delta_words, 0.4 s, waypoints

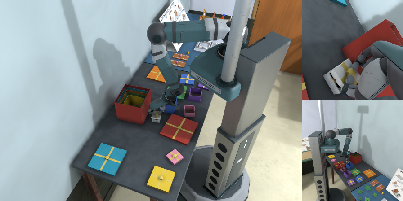R -19 1170 1040, -6 99 12, -100 -5 -9, 6, tips 18 32 106, 19 61 108, 7 45 63. Base. Camera 1213, -3 71 70, 100 4 0

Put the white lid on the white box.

R right 1 cw 1 tipleft 2 close 6t500502499i501495498m500500500 B500500500
